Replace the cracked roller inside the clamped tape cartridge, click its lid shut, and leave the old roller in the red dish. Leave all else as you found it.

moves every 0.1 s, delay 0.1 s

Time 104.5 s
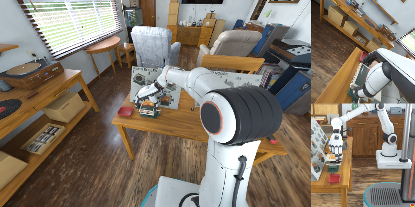C543 R486635382501600500402501520095t522508677i534625678m509625678r485561579l469560573e538539284

R528480491
R541493486498500501500
R548499484497500501500
R549500484496500500500
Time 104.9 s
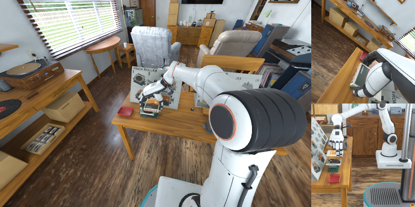C543 R497629379500600499402500520095t522508677i534625678m509625678r485561579l469560573e542537279

R548500484
R548501484497500500500
R547506484496500500500
R544514486
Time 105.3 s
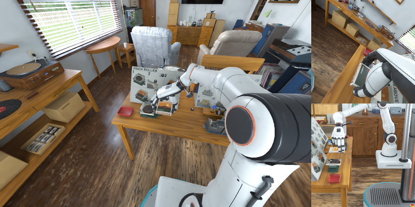C543 R517629372498600496402499521095t522508677i534625678m509625678r485561579l469560573e547535274

R532529489497500499500
R518540493
R508545497
R503541498
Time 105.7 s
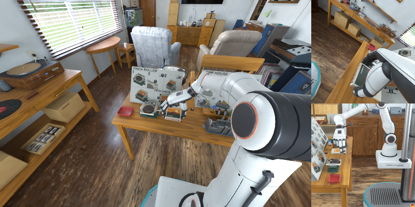C543 R530640367498600492402499521095t522508677i534625678m509625678r485561579l469560573e550536277

R501530499
R500521499
R500515499
R501512498
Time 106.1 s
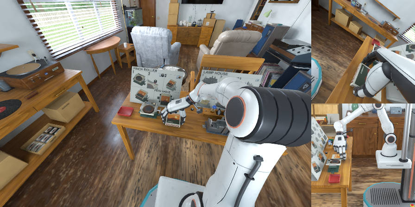C543 R531653367498600491402500521095t522508677i534625678m509625678r485561579l469560573e551539283

R501506498
hold
hold
hold
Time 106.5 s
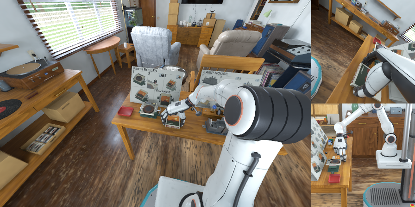C543 R531658367499600492402500521095t522508677i534625678m509625678r485561579l469560573e551539285

hold
Rt501514500i500493500m500492499
Rt501500500i500499500m500499500
Rt500499500i500501500m500501500
Rt500499500i500502500m500502500
Rt499499500i500503500m500503500
Rt500498500i500503500m500503500
Rt499495500i500505500m500506500r500497504l501497503
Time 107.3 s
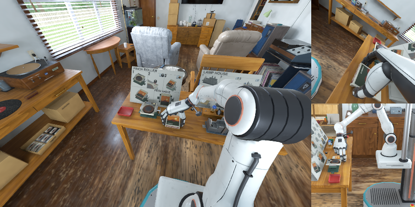C543 R531658367499600492402500521101t522505677i534628678m509627678r485561579l469560573e551539284

Rr501496505l500498504
R500500499i500503500r500497509l501497508
Rr500499506l501499505
R500495499
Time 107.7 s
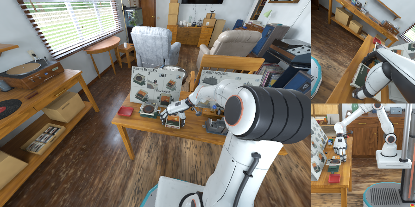C543 R531658367499600492402500521111t521500677i534632678m509633678r486557587l469556579e551539284

R500486500r500500503l501500502
R501478500r500500503l501500502
R501474499r500500503l500500502
R501471499r500500503l500500503
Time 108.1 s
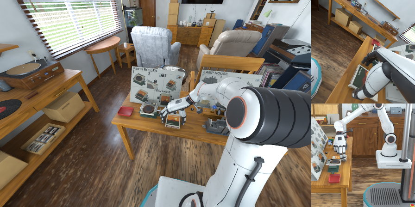C543 R531652367499600492402500521111t521500677i534632678m509633678r486557591l470556582e551538282

R500469499
R500474499
R500488499
hold
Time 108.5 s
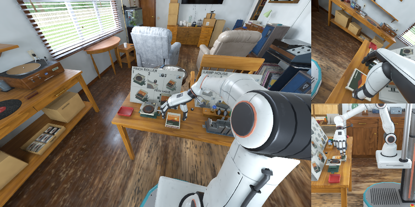C543 R531640367499600493402500521111t521500677i534632678m509633678r486557593l469556584e550536277

hold
hold
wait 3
Ri499501500m500499500
Rt500496500i496505500m499480496
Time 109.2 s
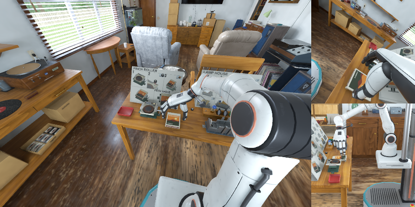C543 R531641367499600492402500521111t521500677i534632678m509633678r486557593l469556584e550536277

Rt500491500i492511500m498446473
Rt500487499i491513499m499437447
Rt501488499i492510498m501457440
Rm502482461
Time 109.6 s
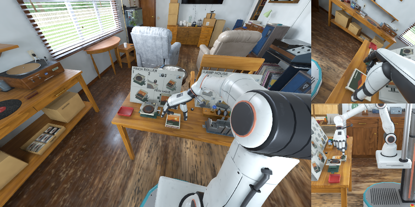C543 R531641367499600492402500521099t521489676i525646677m507571637r486557593l469556584e550536277

Rm501495485
Rm500498491
hold
R500499499t500502501i500492502
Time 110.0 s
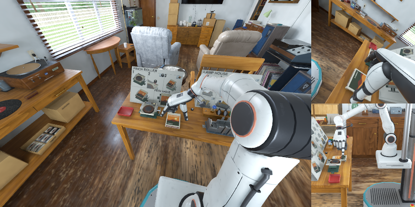C543 R531641367499600492402500521100t522484675i522649676m509562610r486557593l469556584e550536277

R499487501500502500500t499507502i499486502
R497473503500504500500t499512501i499483501
R493470507501509500500t500512501i500488500
R489478512501515499500t500510500i500489500
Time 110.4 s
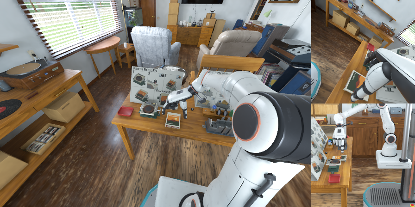C543 R530633368498600492403500525082t521494677i521632678m508562605r486557593l469556584e549536275

R486488514501518499500t500509500i500488500
R486494514501518500500t500511500i500488500
R486498515502518500500t500510500i500489498
R486499515502517499500t500510500i500488489
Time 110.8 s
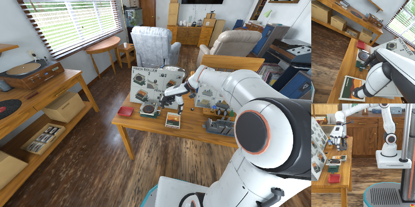C543 R524629375498600492413502550062t521506677i521617678m508562605r486557593l469556584e547534270

R486499514502518499500t500509500i501488483
R486499515502518499500t500509500i502489482
R486499514503518499500t500509496i502490489
R486499515503518499500t500509490i502490496
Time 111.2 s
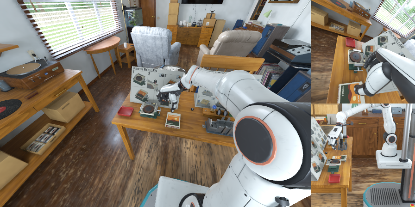C543 R518629382498600494429503571043t521518677i523601659m508562605r486557593l469556584e546534268

R486499514502518499500t501511481
R486499515502518499500t501509481
R486499515503518499500t502510487i500498499
R486499515503518499500t502510495
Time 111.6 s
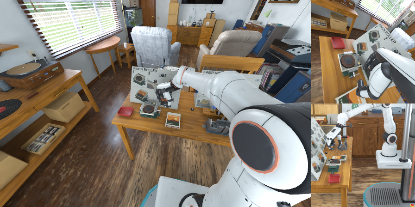C543 R512629389498600495451503587025t523532657i525593657m509562605r486557593l469556584e544533267

R486499514502518499500t499498503i500498499
R485499515502518499500t499497504i501496499m500500498r500500499l501500499
R485500515502517499500t500497499i500499500m500500501r500500501l501499500
R485501515502517498500t502506497m500500501
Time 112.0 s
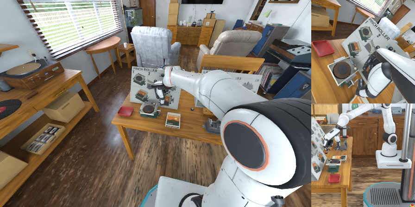C543 R506629395498600497477502597022t523533658i525591656m509562604r486557593l470556584e541534269

R486504515502517498500t500501498i499500500r500500501
R486510514502517499500t500503498i500497499m500500498r500500498l500501498
R490518510502513499500t500504500i500501500m500500501r500500499l500501500
R495523505501507499500t500504499i500499499m500501500
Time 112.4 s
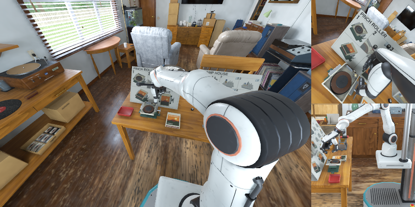C543 R500632402499600499503501600018t524537654i525590656m509562604r486557593l470556584e537536275

R499518501t500501500i499502500m500500502r500500501l500499501
Rt500500499i500499500
Rt500502499i500497499m500500498r500500499l501500499
Rt501505499i501495499m500499495r500500496l501501496
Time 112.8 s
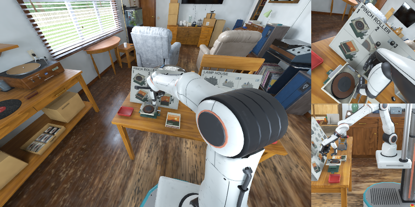C543 R499638403500600499506501600016t524540654i524591656m509561606r486557594l469555585e535537279

Rt501501501i500501500m500500501r500500501l501500500
Rt500500501r500500502
Rm500501503
Rl500500501
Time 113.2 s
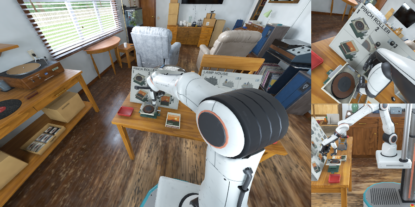C543 R499638403500600500506500600013t525542654i525591656m509561605r486557593l470555584e535537279

hold
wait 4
R502508499501501500500
R502516500
R501519499
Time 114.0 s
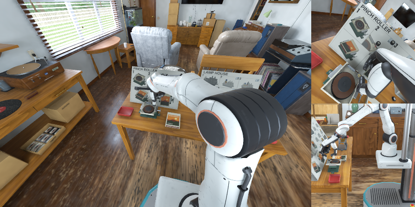C543 R499641403500600500507500600014t524542654i525592656m509562605r486557594l470555585e535537279

R501514499
R501507499
R501501499
hold
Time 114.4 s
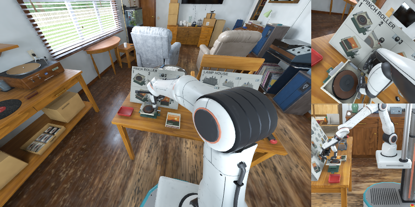C543 R499646403500600500507500600014t524542654i525592656m509562605r486557594l470555585e534538281

hold
R501499499
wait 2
Rt500505500i500496500
hold
Ri500496500
Rt500502500i500496500
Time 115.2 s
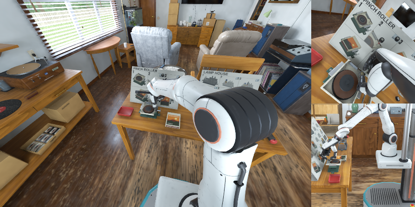C543 R500646403500600500507500600008t524546654i525589656m509562605r486557594l470555585e534538281

Rt500502500i500496500
Ri501495500
Rt500497500i501495500
Rt500497500i500495500
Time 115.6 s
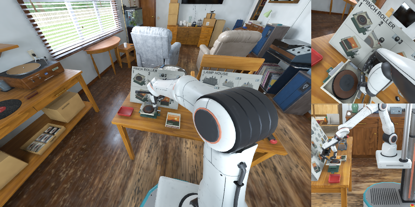C543 R500646403500600500507500600005t524547655i525584656m509562605r486557594l470555585e534538281

Ri500495500
Rt500502500i500499500
Rt500505499i500498498m500500499r500500498l500500499
Rt501507498i501496497m500499495r500500496l501500496
Rt501507498i501495497r500500496
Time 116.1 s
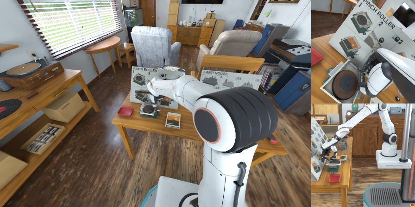C543 R499646403500600500507500600005t524545655i526582657m509562605r486557594l470555585e534538281

Ri501493497m500500495r500500496l501501496
Rm500500495r500500496l501501496
Rr500500496
Rt501507497m500500496r500501496l500501497
